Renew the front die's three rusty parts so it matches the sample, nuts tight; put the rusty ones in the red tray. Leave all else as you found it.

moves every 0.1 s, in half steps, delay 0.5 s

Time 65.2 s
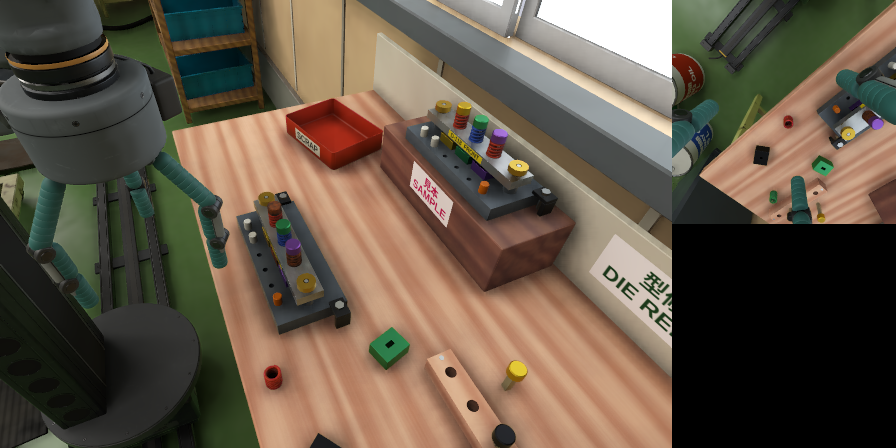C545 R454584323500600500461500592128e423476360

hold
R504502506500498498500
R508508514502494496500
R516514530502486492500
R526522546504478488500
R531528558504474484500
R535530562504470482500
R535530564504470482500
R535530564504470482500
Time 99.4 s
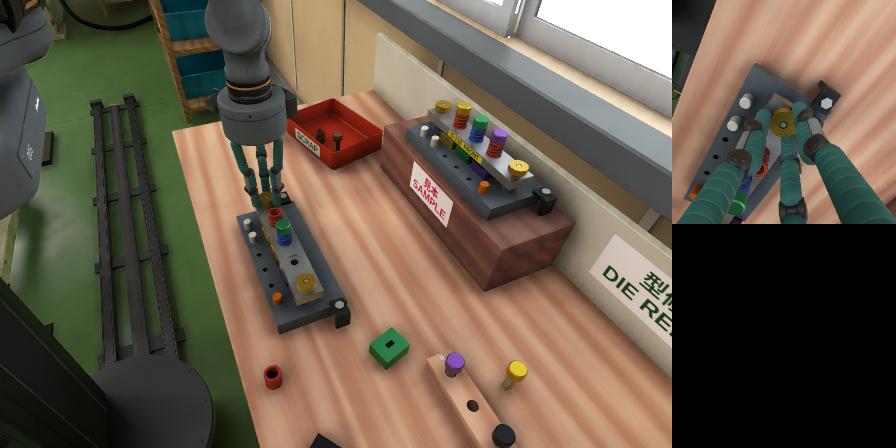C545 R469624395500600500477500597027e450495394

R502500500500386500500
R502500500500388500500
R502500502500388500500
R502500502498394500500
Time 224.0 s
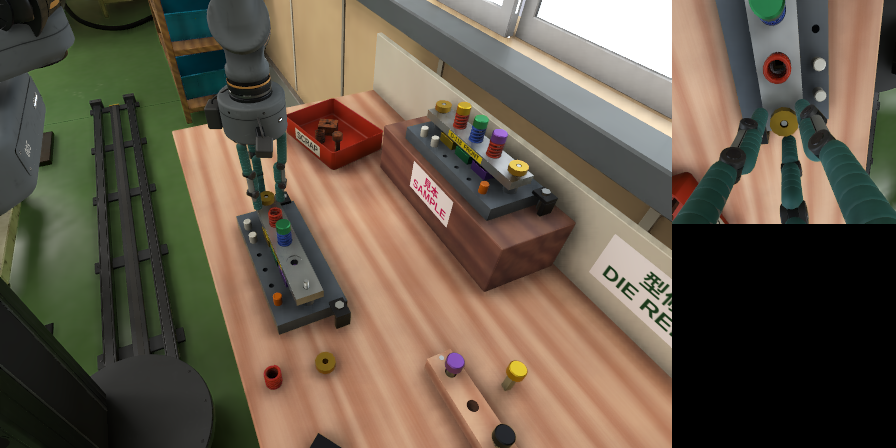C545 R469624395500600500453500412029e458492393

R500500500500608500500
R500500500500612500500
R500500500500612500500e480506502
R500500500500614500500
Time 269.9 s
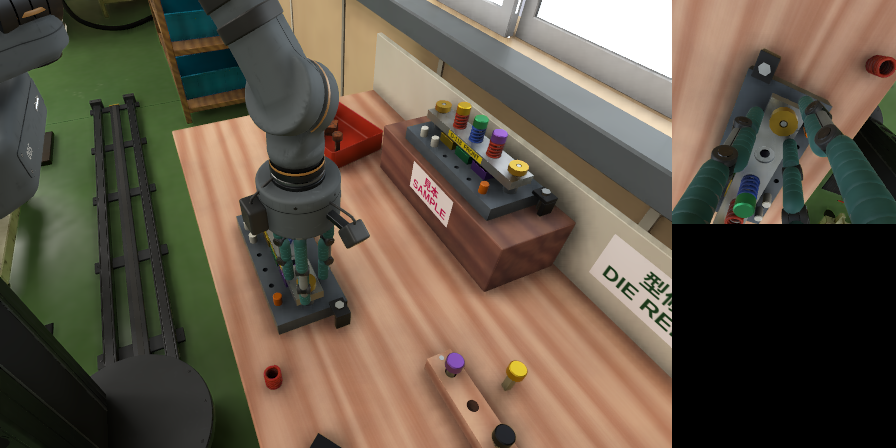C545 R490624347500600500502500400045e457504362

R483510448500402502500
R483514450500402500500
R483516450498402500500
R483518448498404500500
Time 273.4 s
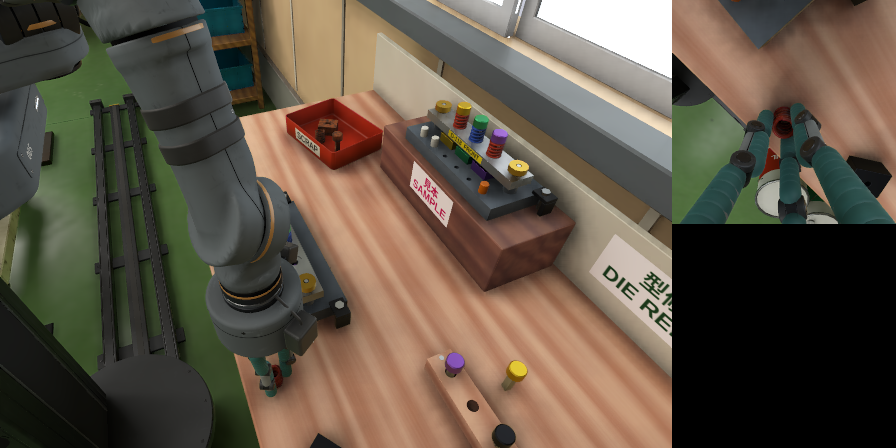C545 R480637317500600500588500547023e458510337

R507458572500402502500
R507460572502404502500e485468556
R507464572502404502500
R509472572500404502500
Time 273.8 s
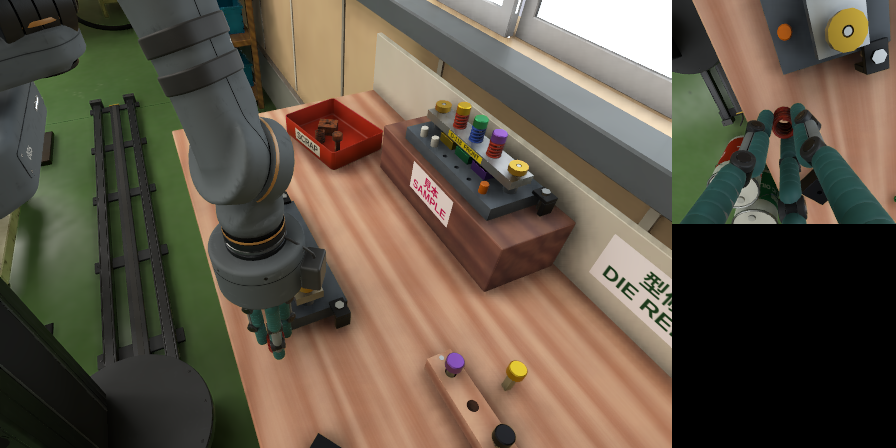C545 R481626329500600499552501586023e456500349

R509486570500404502500
R507512558502420502500
R506534544502440500500
R504536524502466500500
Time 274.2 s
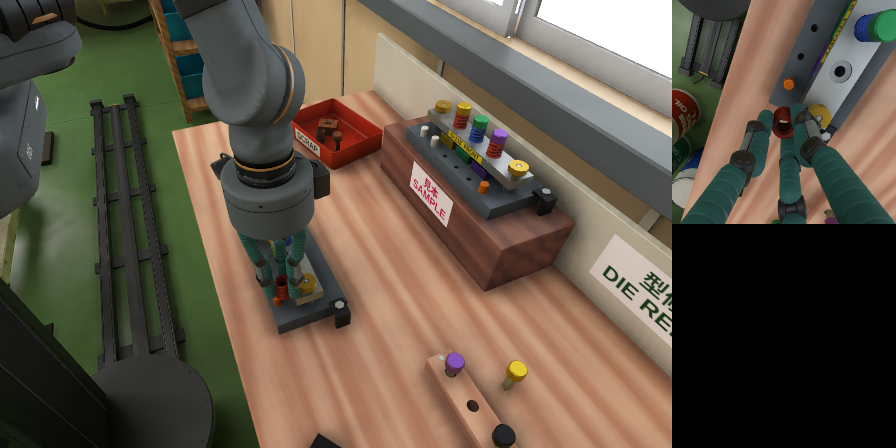C545 R483618343500600499490501600023e454494358

R502528508
R500514500
hold
hold
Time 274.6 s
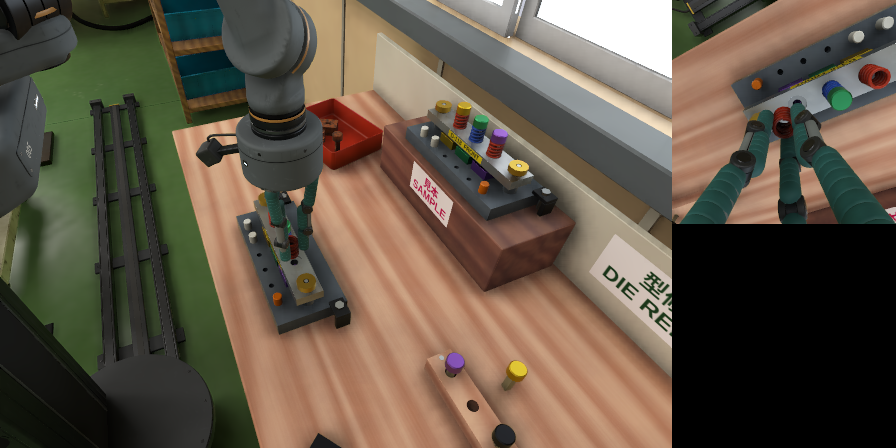C545 R485615357499600499430500572023e455492368

hold
R500506502506500494500
R498512502514500488500
R496512498516500488500
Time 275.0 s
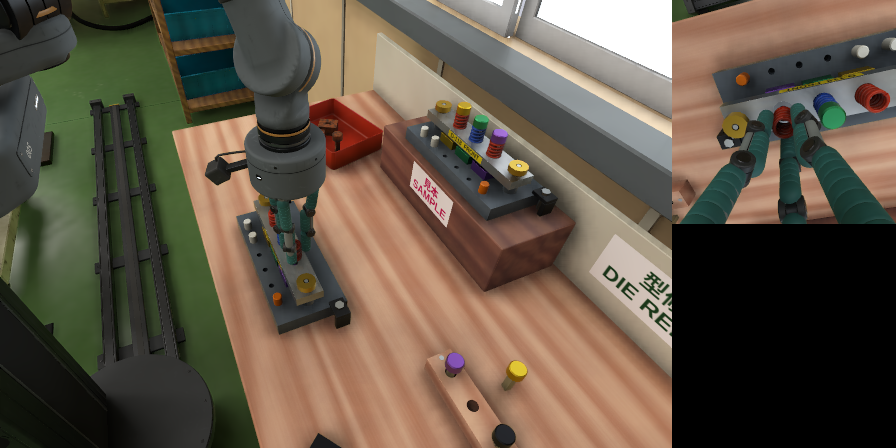C545 R485621360499600500420499560023e458496368

R498510496512500492500
R498506496
R496504496502500500500
R496504496500498504500
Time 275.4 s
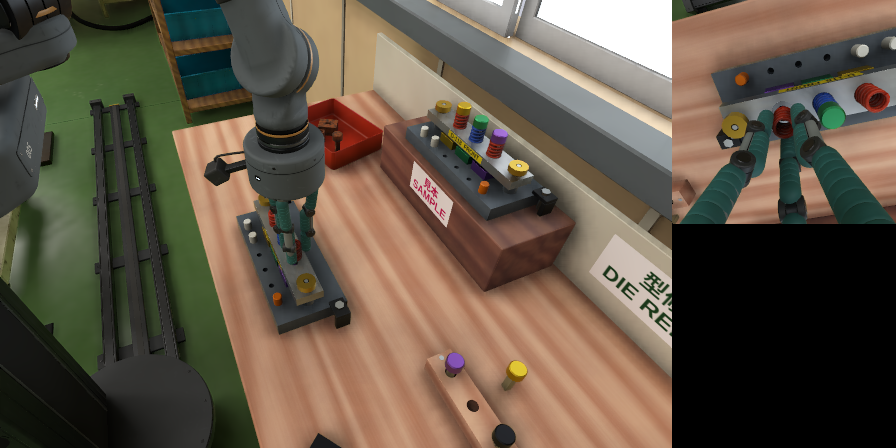C545 R485622361502600503420500561023e457496366

R498504494496498508500
R500504496492500508500
R500504498490500506500
R500502500488500504500
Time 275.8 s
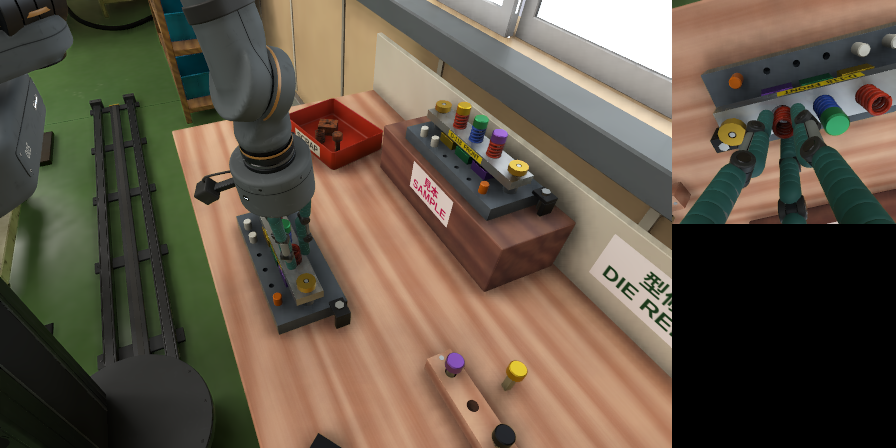C545 R484623360507599510420499561023e456497363

R502504502490500504500
R502504502494500502500
hold
R500504500
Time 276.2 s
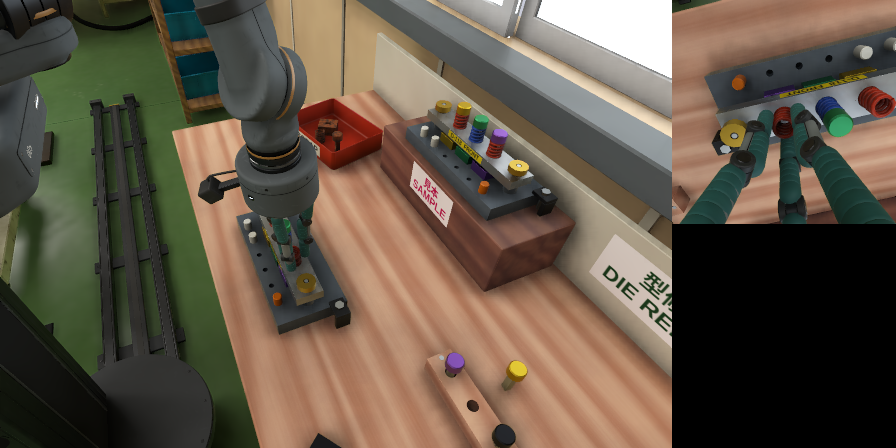C545 R485624360502600506420498560023e459497364

hold
hold
R500502500500500500519
hold
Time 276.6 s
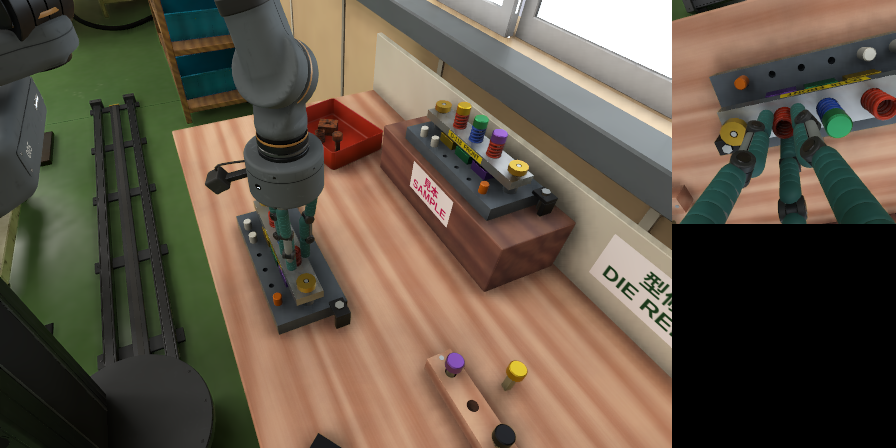C545 R485624360499600500420500560023e460497367

hold
hold
R500498500
hold
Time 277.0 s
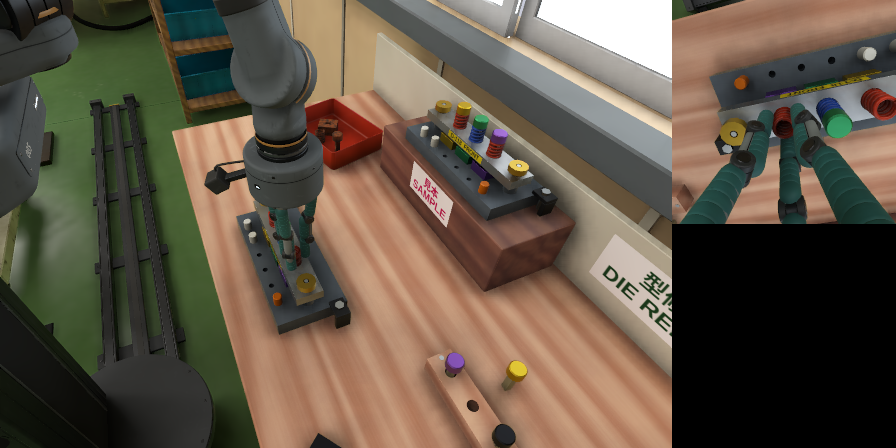C545 R485624360500600500420500560023e460497367

hold
hold
R500486500
R500470500
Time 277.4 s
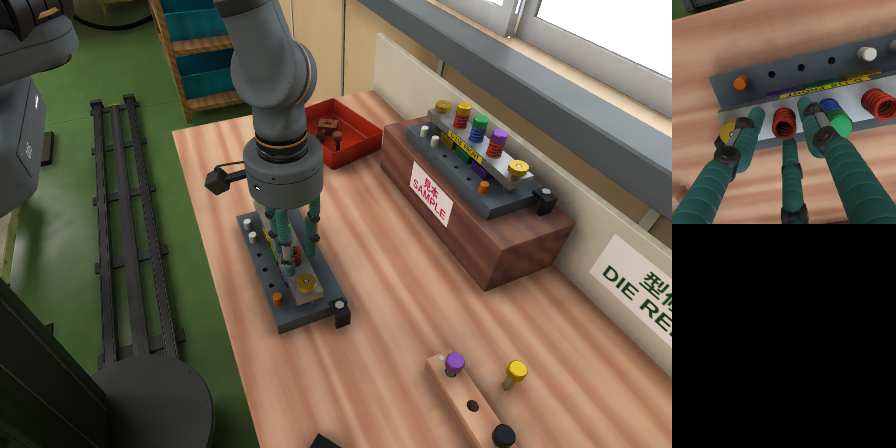C545 R485624360500600500420500560042e460497367

R500450500
R504442498
R528450480
R554466461
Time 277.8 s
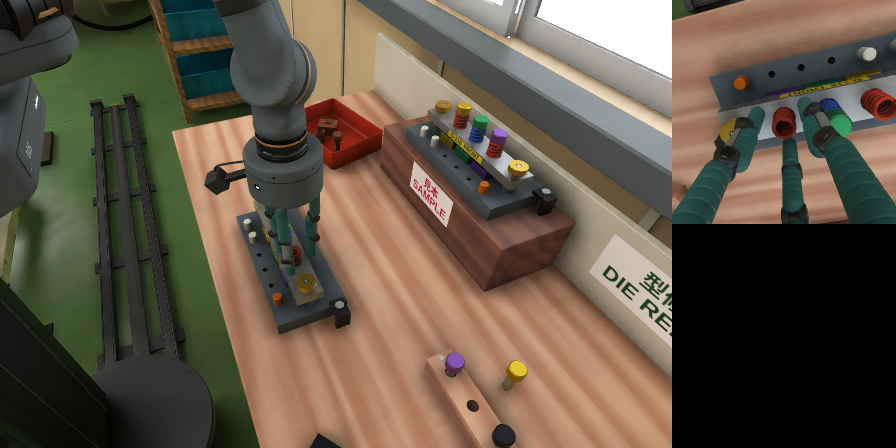C545 R485624360500600500420500560042e460497367

R575486445
R583502441
R585508439
R585508439
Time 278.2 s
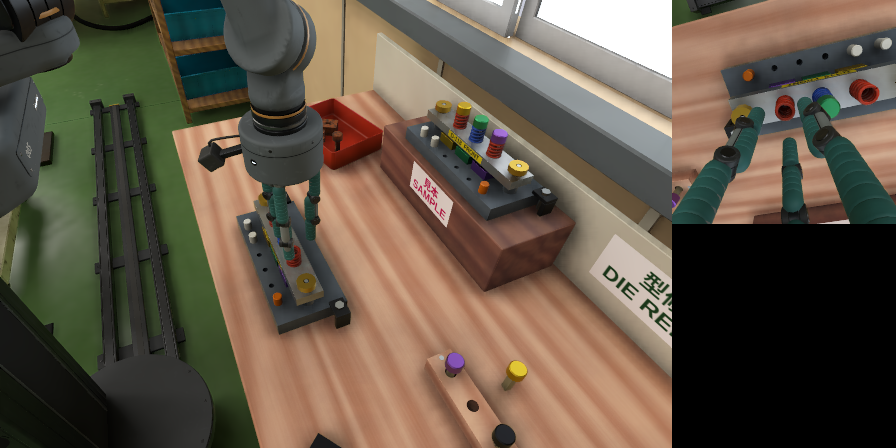C545 R485613359500600500420500560042e455490369

R583510439
R583512439
R583512439
R583510441
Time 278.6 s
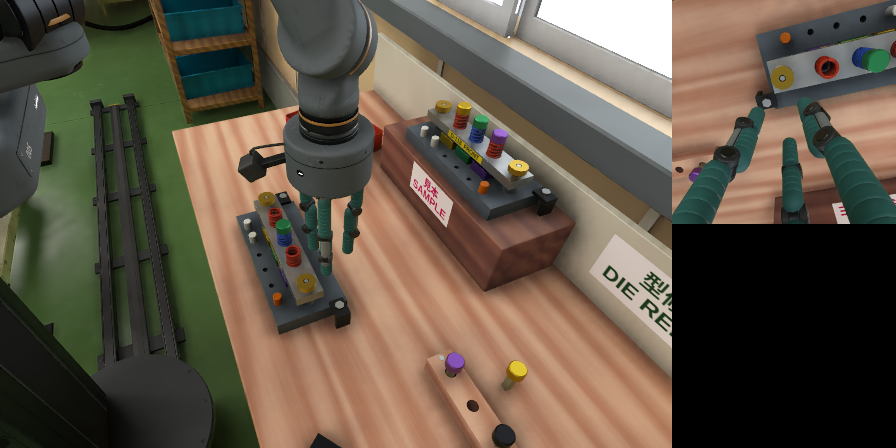C545 R501611348499600500420499560042e462493362

R583512441
R579516443
R569524449
R556528461500500496500
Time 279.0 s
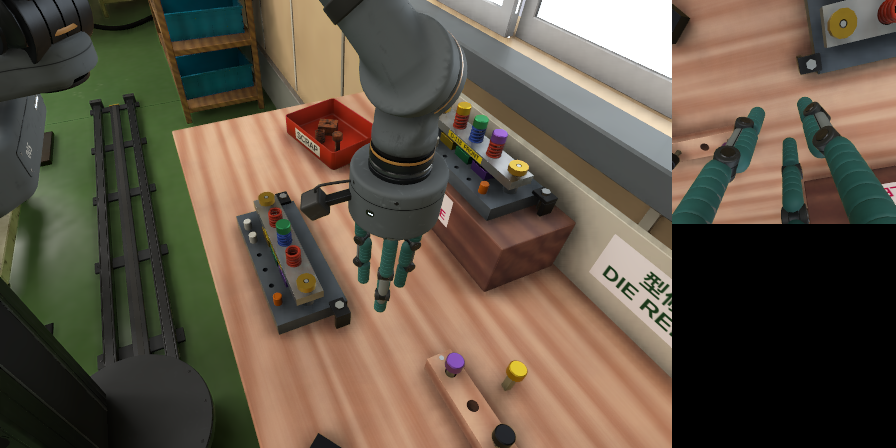C545 R519613335499600500420499560042e474502351

R534528478
R516524492
hold
R502504500
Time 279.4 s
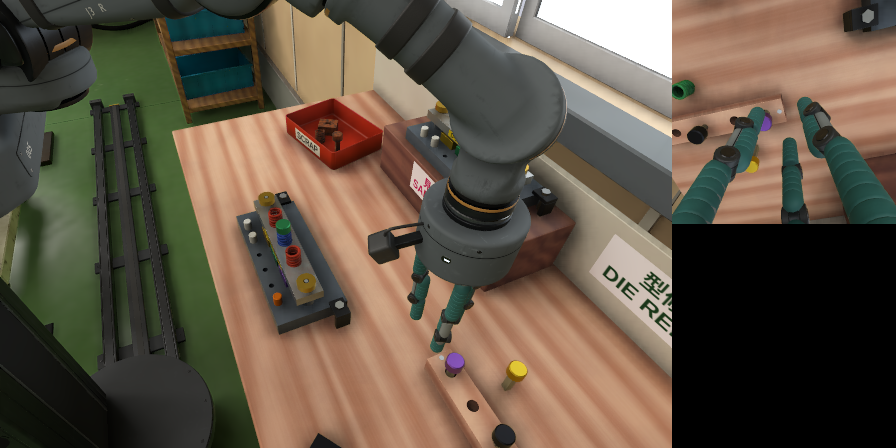C545 R536616322499600500420499560042e484516340

hold
hold
R502514500
R500528500
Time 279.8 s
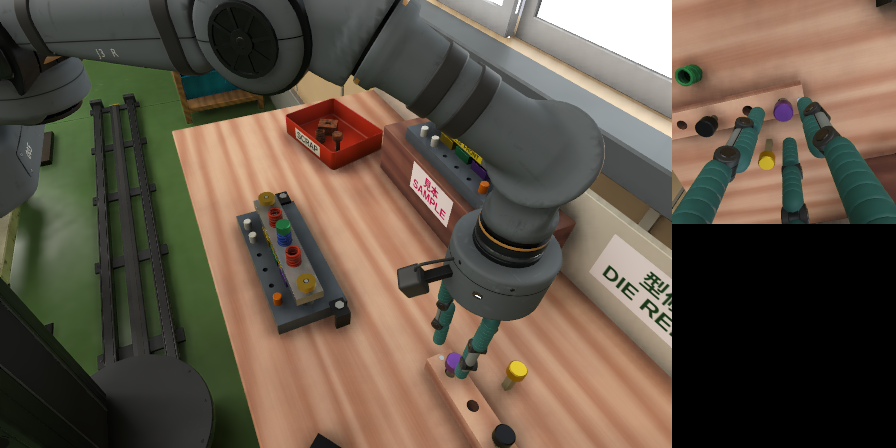C545 R542621318500600500420500560042e488528334

R500532500
R502526498
R500520500
R500512500500500500476
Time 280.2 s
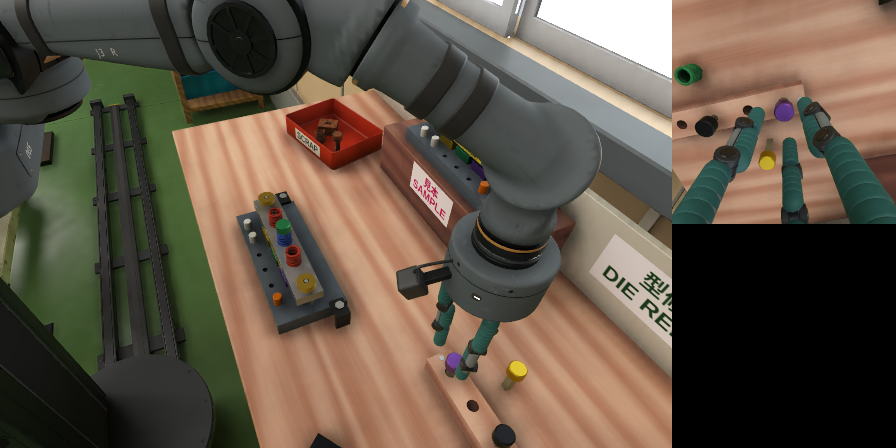C545 R542622318500600500420500560042e488528334

R500508500
hold
hold
hold
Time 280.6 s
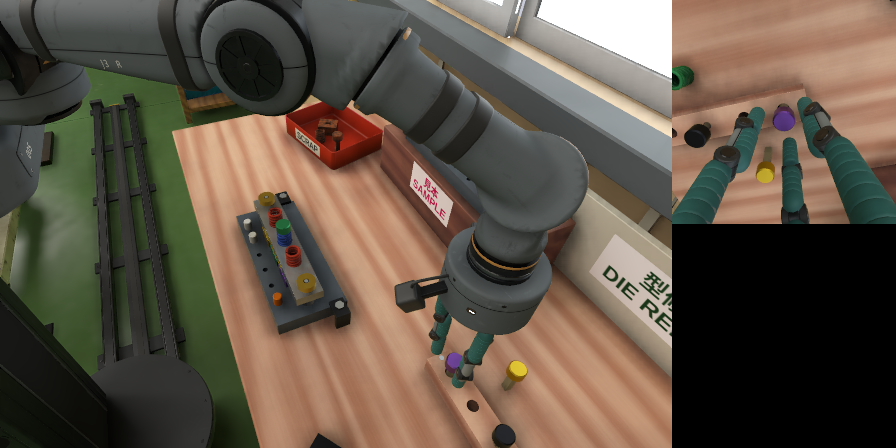C545 R542628318500600500420500560042e489532333

R500500500
hold
hold
hold
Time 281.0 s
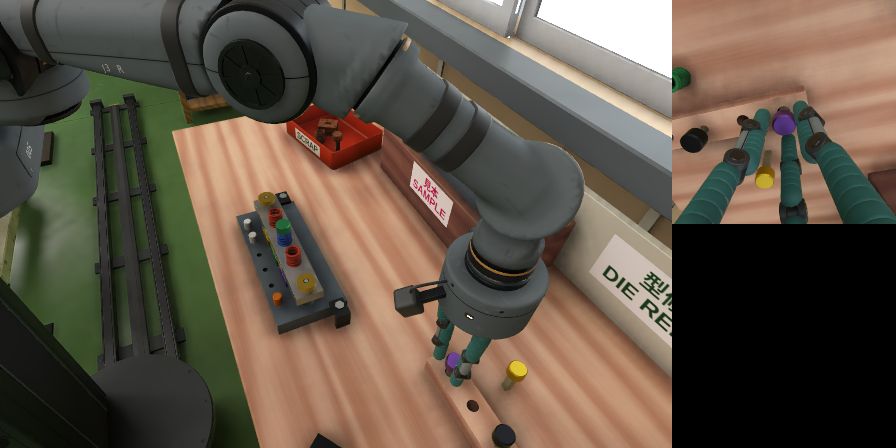C545 R542629318500600500420500560026e489534333

R500486500
R500468500
R498446502
R490434508
R468430524e476422532
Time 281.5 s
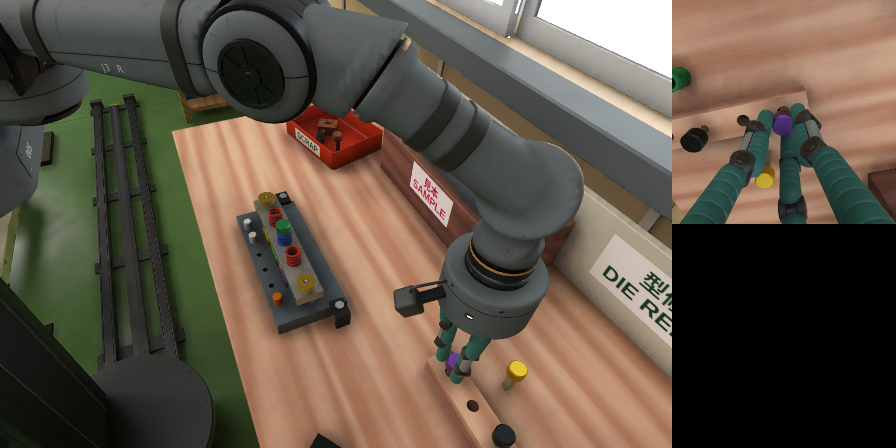C545 R542629318500600500420500560023e489534333

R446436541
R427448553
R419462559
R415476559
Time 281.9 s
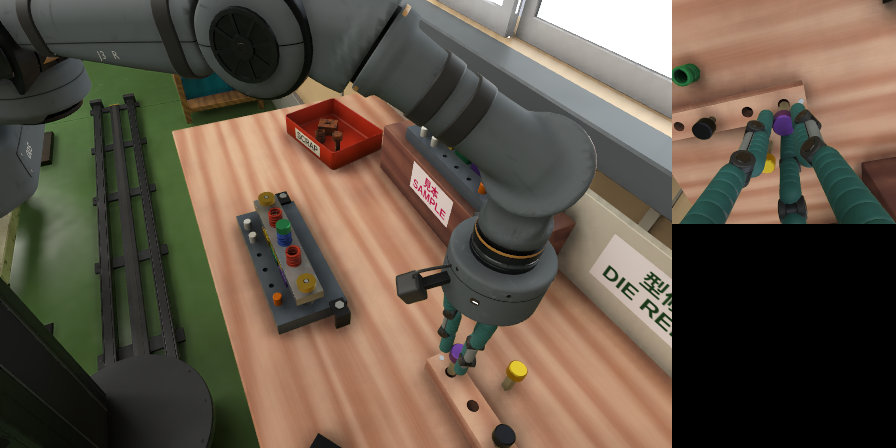C545 R542621318501600500420501560023e488529334

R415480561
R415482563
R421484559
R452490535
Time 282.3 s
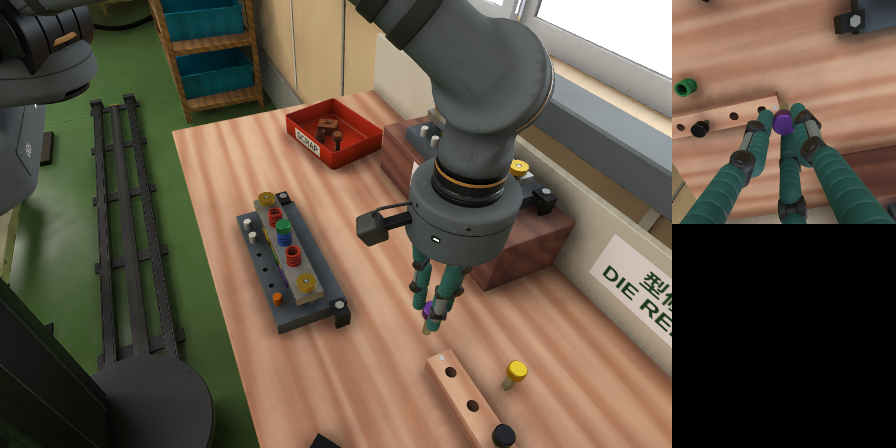C545 R530609327501600500420501560023e481510342

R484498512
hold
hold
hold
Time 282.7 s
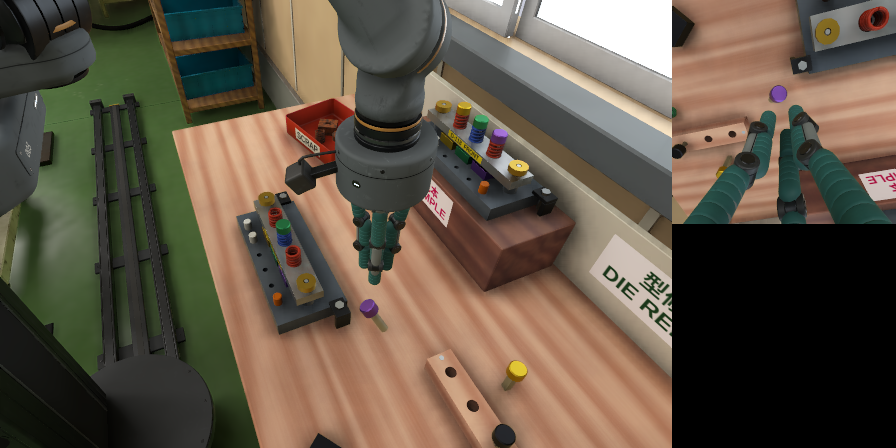C545 R510604341501600500420501560018e466493356

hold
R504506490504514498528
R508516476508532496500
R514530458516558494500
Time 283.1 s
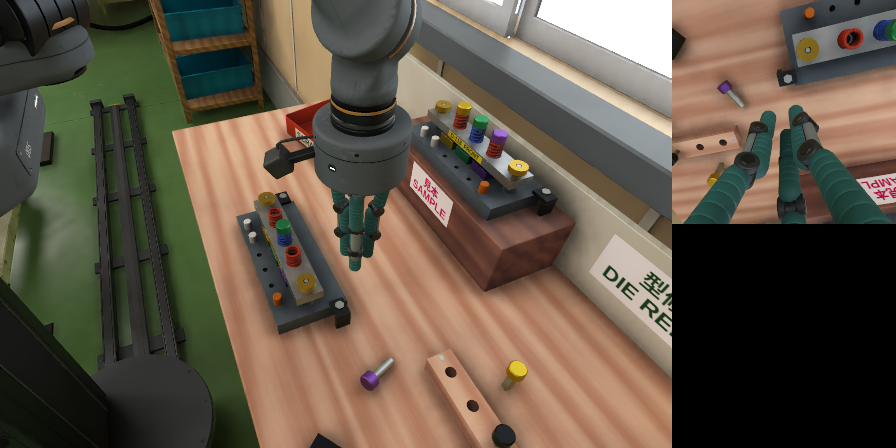C545 R508604343500600500420500560018e465492358

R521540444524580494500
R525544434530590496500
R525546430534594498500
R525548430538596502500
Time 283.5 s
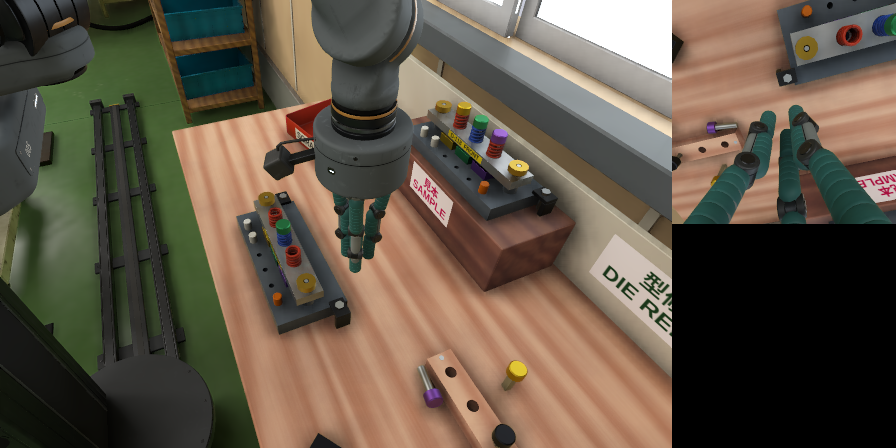C545 R509605342501600502424500566019e465492357

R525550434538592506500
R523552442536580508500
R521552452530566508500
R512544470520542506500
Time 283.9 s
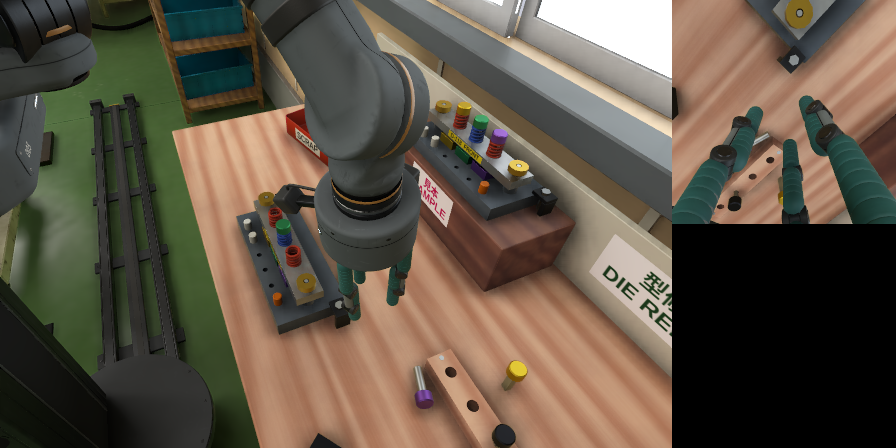C545 R513613330509598517473486595046e468500342

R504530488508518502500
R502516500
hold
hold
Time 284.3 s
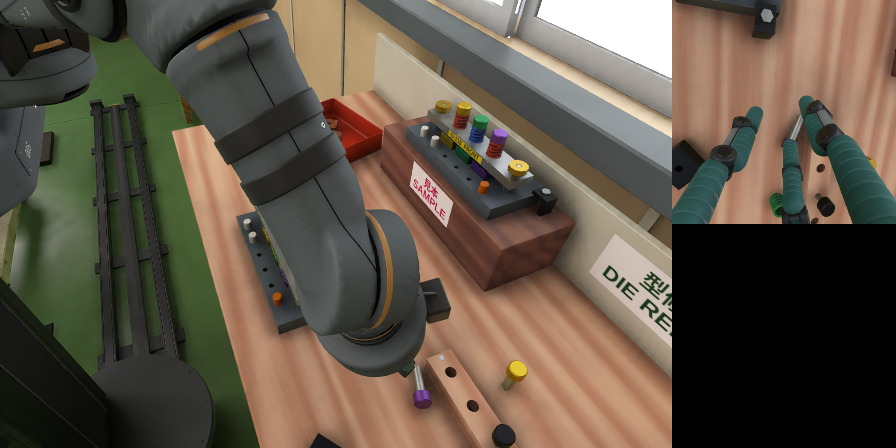C545 R518624317519592533534462586046e471513322

hold
hold
hold
R512496498500494498500
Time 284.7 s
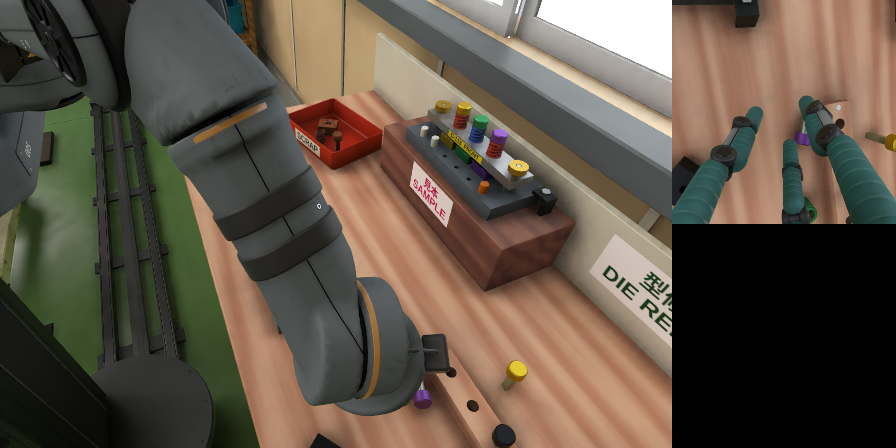C545 R519629314521591536546458578046e471521315

R524492494498486494500
R540490490496478490500
R550488491496472486500
R554486491496468484500
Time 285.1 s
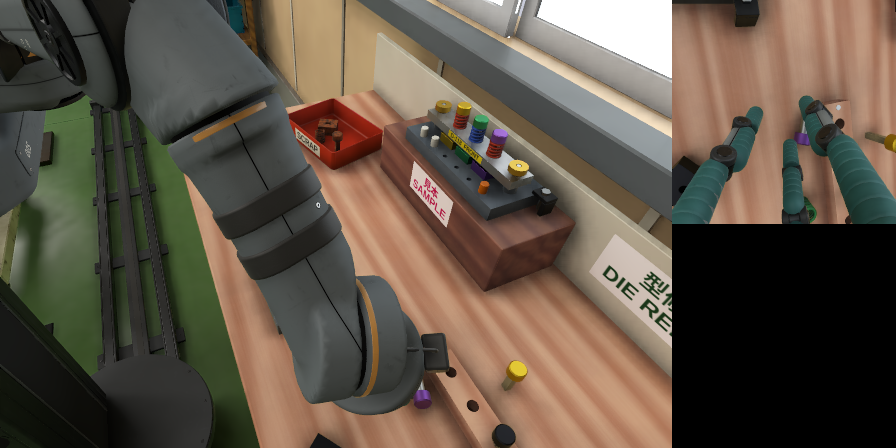C545 R519629314522591536546458578046e471521315

R556484489496468484500
R556484489496470484500
R552486491496472484500
R536490494496480488500
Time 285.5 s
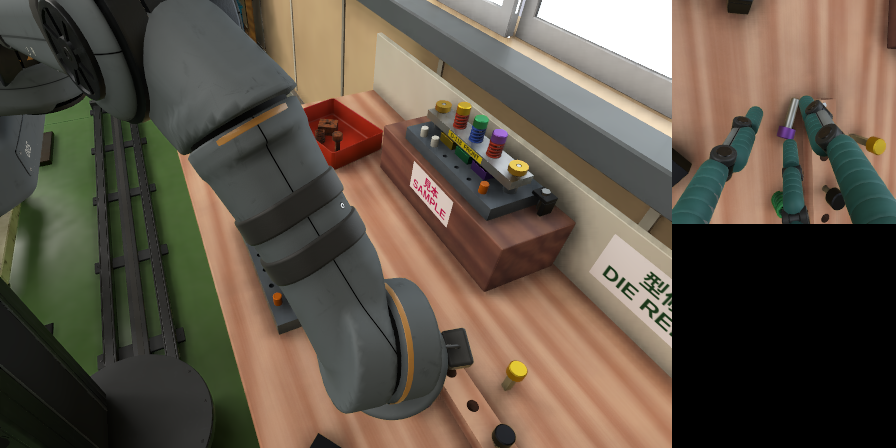C545 R525628313522590537534457584046e473523314

R524494496498488492500
R512496498500494494500
hold
hold
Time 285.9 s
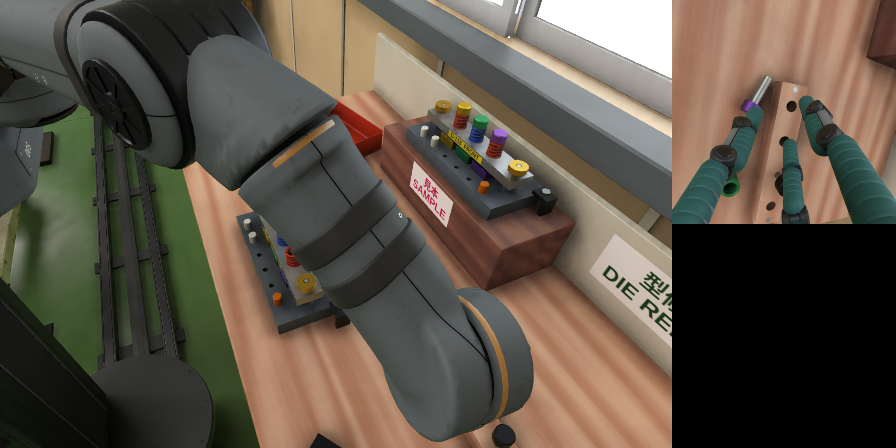C545 R537624311522589540508458590046e478529311

hold
R490508502498498506491
R476516504498494510500
R462522506500492516500
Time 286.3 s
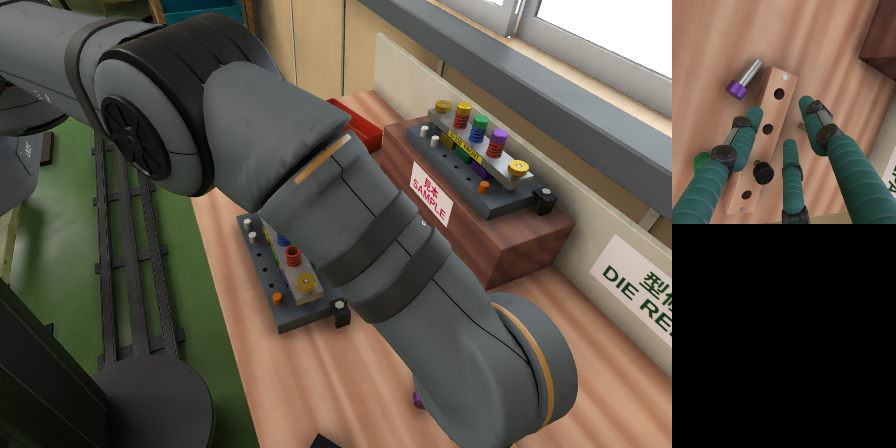C545 R541623310524588541498458591046e479532309

R456526506500490520500
R464522506500492516500
R476516506502494510500
R488506504
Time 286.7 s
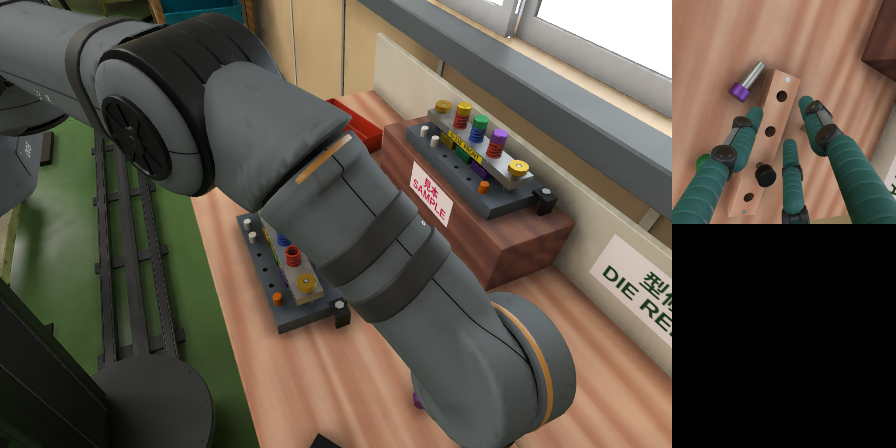C545 R540624310521589540498459591043e480533309

R494502500500498502500
R498500500
hold
R502502500
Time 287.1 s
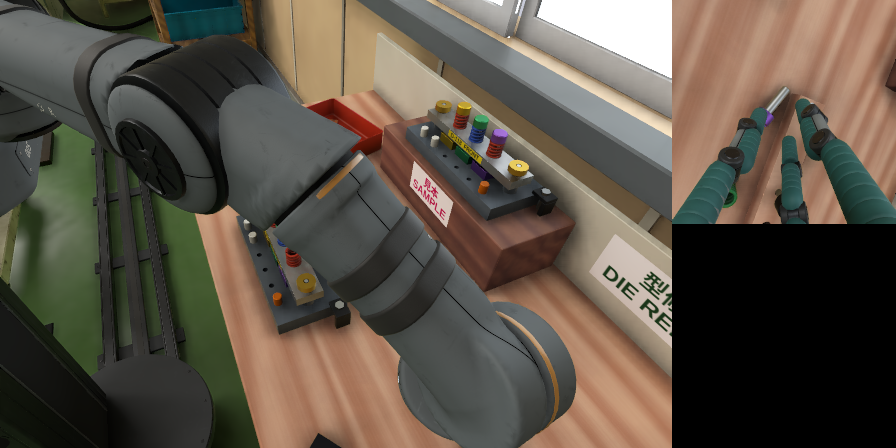C545 R532629311508591541497459591037e481535308

R500516500
R500530500
R500532500
R500528498
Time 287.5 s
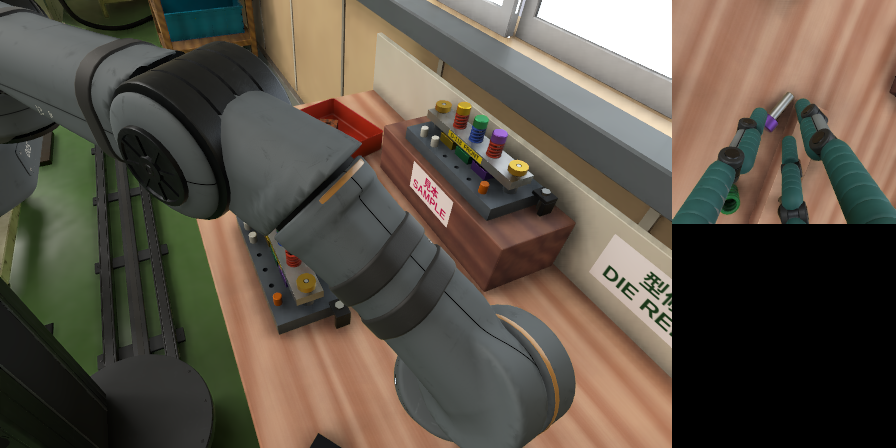C545 R531629312506591542497458591037e481536308

R500520498500502500500
R500514500500502500484
R502508500500500500500
hold
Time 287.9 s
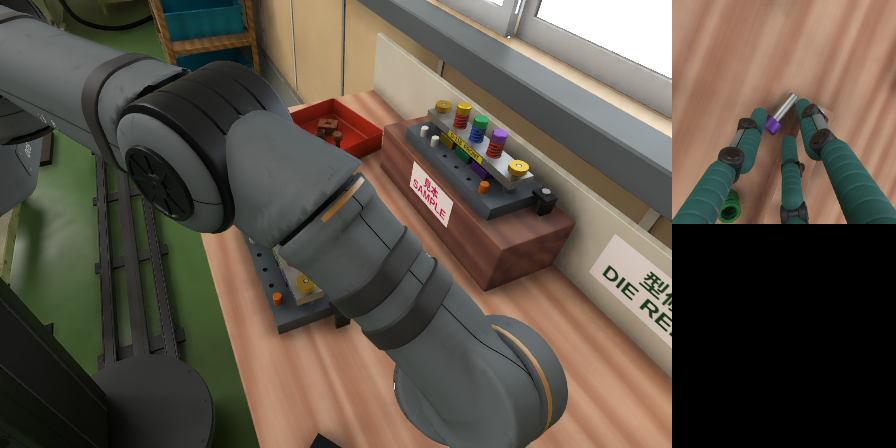C545 R531634312506591542497458591037e481539308

R500502500
hold
hold
hold
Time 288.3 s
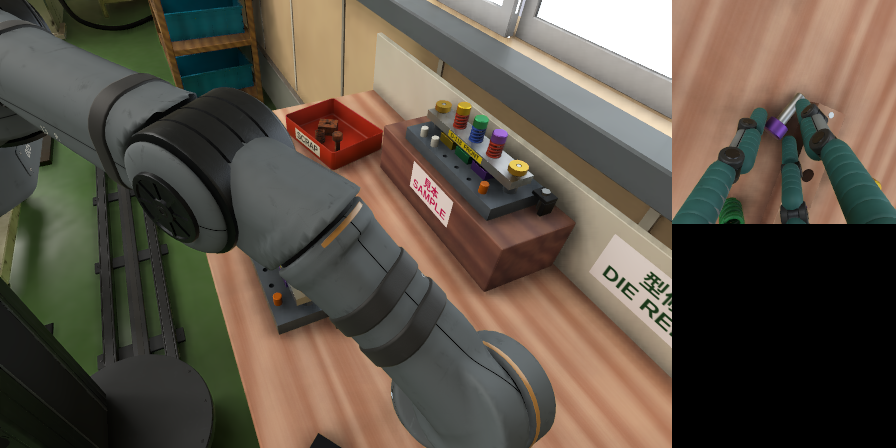C545 R531638312506591542497458591032e481544307

hold
hold
hold
hold
